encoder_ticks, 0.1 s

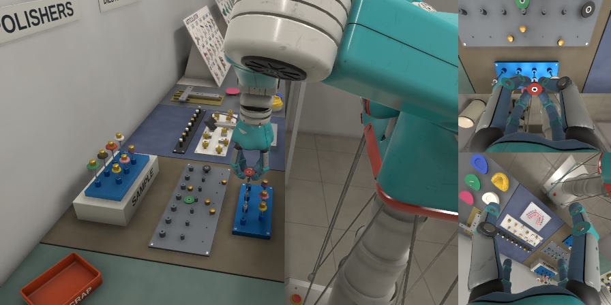R joints 113 73 -75 115 123 -97 -21, 354 -223 1182, 0 0 -100, 0 100 0, 126, tips 0 -73 123, 72 0 123, 0 72 123, -72 0 123. L joints 106 50 -106 120 -81 60 45, 374 147 946, 1 0 -100, 78 -63 1, 21, tips 0 17 123, 17 0 123, 0 -17 123, -17 0 123. Torso joints 453. Camera 293 676 1341, 20 -81 -55, -96 -26 4
3329,2874,1192,3357,3451,944,1808,126,0,-73,123,72,0,123,0,72,123,-72,0,123,3254,2620,845,3408,1123,2734,2559,21,0,17,123,17,0,123,0,-17,123,-17,0,123,453

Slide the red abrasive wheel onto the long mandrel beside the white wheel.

3330,2874,1192,3357,3451,944,1808,126,0,-73,123,72,0,123,0,72,123,-72,0,123,3248,2617,842,3408,1113,2729,2563,6,0,14,121,11,0,120,0,-12,121,-13,0,121,453
